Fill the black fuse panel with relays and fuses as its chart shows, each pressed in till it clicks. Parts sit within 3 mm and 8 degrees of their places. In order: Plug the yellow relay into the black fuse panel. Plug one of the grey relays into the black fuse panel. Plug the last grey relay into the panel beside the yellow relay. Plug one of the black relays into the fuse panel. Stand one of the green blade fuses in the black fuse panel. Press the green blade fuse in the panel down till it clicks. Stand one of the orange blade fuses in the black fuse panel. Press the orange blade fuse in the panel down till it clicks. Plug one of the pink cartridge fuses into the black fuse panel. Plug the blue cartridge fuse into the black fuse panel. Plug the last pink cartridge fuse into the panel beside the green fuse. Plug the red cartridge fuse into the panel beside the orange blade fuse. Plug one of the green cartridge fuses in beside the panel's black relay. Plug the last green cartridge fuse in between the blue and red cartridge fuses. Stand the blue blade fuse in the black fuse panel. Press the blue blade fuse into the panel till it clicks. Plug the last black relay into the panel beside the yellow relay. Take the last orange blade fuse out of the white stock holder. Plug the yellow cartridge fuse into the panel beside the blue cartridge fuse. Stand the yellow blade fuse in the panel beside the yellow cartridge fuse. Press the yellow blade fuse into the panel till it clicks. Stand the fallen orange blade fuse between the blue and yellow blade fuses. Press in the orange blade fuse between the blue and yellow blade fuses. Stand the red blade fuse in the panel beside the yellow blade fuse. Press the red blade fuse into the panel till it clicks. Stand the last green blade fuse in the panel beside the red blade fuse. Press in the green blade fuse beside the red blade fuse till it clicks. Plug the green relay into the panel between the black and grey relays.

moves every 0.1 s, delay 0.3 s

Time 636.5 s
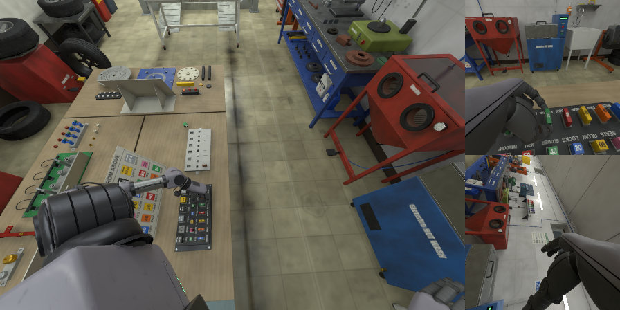C561 R626622216595530497519448584096t515488623i526605624m505606625r484606622l460602603e550621118 L458713297504584446403490477013t514473624i522435626m505455562r488457556l472460551e379624279

L500503498t505472490i498527489
L500504498i498528488
L500504498
L499504499
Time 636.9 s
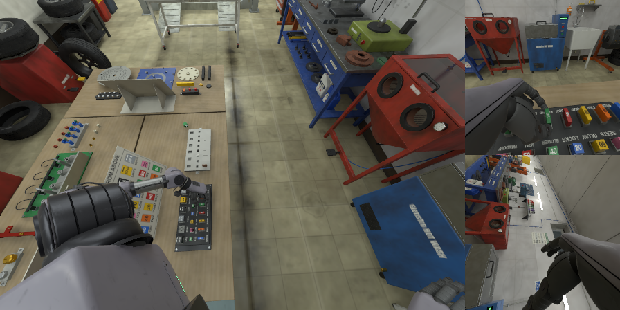C561 R626622216595530497519448584096t515488623i526605624m505606625r484606622l460602603e550621118 L458713297504584446403490477012t514472624i522435625m505455562r488457556l472460551e379624279

L499505499
Lt504479493i498521492
Lt501493498i499507498
Lt500501500i500499500
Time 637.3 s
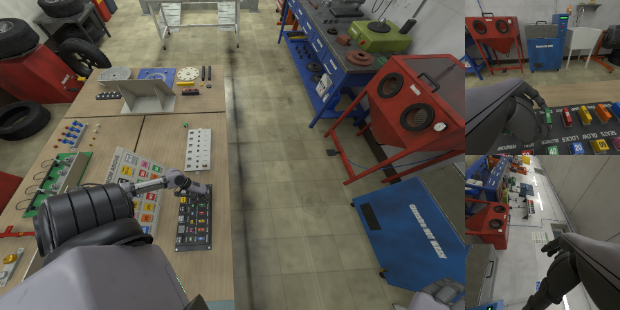C561 R626622216595530497519448584096t515488623i526605624m505606625r484606622l460602603e550621118 L458714297504584446403490477012t514472624i522435625m505455562r488457556l472460551e379625278

L500502499
L500500500t500501500
L500498501i500500499
L500497500501500500500t500502500i500498500
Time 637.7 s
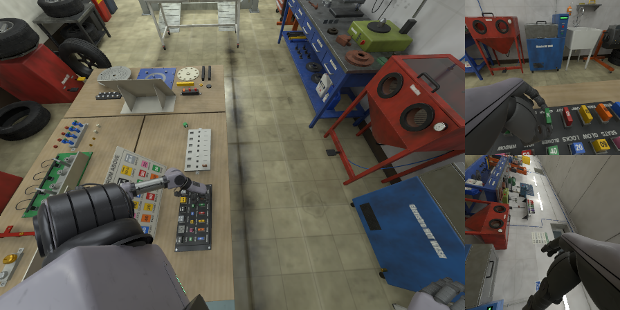C561 R626622216595530497519448584096t515488623i526605624m505606625r484606622l460602603e550621118 L458714297504584446403490477014t514473624i522434626m505455562r488457556l472460551e379625278

L500492499508500501500t501505500i501495500m500501503r500501503l500501502
L500486498515500502500m500501506r500501505l500501504
L501483496519500502500t501502500i500498500r500501505l500501504
L504484496520500501500m500500506r500501505l500501505
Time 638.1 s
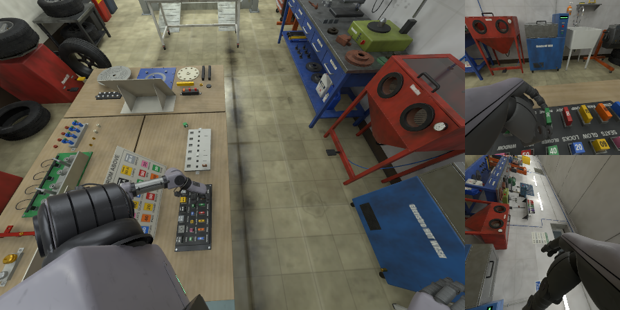C561 R626622216595530497519448584096t515488623i526605624m505606625r484606622l460602603e550621118 L458714297504584446403490477016t513474624i522432625m505455562r488457556l472460551e379625278

L508489498520500501500i500501500m500500505r500501504
L512495499520500501500m500501505r500501504l500501503
L514500499520500501500l500501502
L514502499519500502500
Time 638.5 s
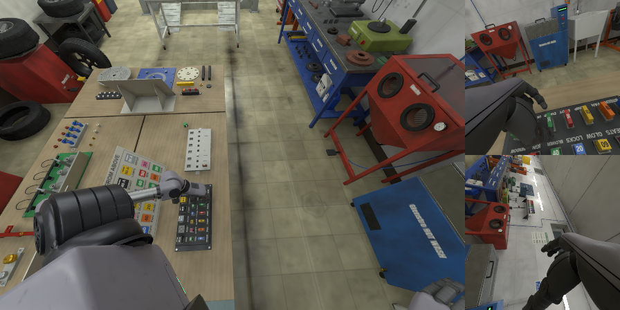C561 R626622216595530497519448584096t515488623i526605624m505606625r484606622l460602603e550621118 L458708297502595469403494475022t514478624i523428625m505456569r488459562l473461556e374622269

L509504499512500502500
L503505500
L499505500
L499503499
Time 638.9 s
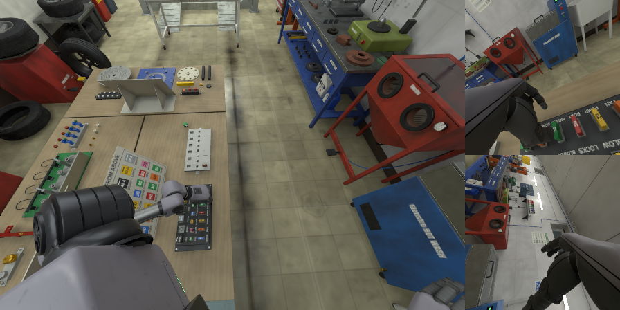C561 R626622216595530497519449584096t515488623i526605624m505606625r484606622l460602603e550621118 L463707298501600496403500474021t515478624i523429625m505457574r489460566l473462559e381629248

L500503499
L499503499
hold
Lt501500501
